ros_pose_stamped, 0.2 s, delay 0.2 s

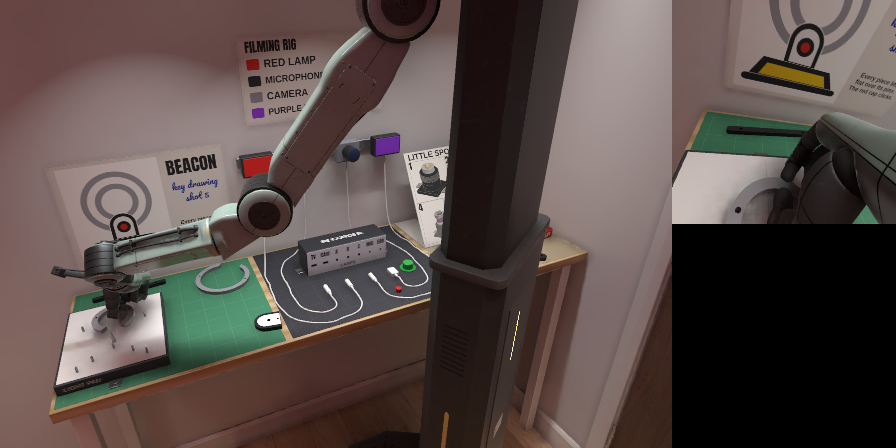R 647 309 842, 26 14 -95, 56 -83 3, 2, tips 22 40 129, 24 68 131, 8 54 79, -14 50 70. Base. Camera -313 674 1493, 55 -70 -45, -80 -60 -3
pose: {position: {x: 0.6475, y: 0.3092, z: 0.8423}, orientation: {x: -0.945, y: -0.291, z: -0.148, w: 0.028}}
gripper: {position: 0.0016}
thumb: {thumb_x: 0.0222, thumb_y: 0.0402, thumb_z: 0.1286}
index: {index_x: 0.0244, index_y: 0.0682, index_z: 0.1308}
middle: {middle_x: 0.0081, middle_y: 0.0535, middle_z: 0.0787}
ring: {ring_x: -0.0135, ring_y: 0.0505, ring_z: 0.0702}
base: {forward: 0.0000, left: 0.0000, turn_left: 0.000}

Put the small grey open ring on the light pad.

pose: {position: {x: 0.6476, y: 0.3091, z: 0.8343}, orientation: {x: -0.945, y: -0.291, z: -0.148, w: 0.029}}
gripper: {position: 0.0000}
thumb: {thumb_x: 0.0230, thumb_y: 0.0434, thumb_z: 0.1274}
index: {index_x: 0.0255, index_y: 0.0650, index_z: 0.1288}
middle: {middle_x: 0.0081, middle_y: 0.0536, middle_z: 0.0788}
ring: {ring_x: -0.0136, ring_y: 0.0504, ring_z: 0.0704}
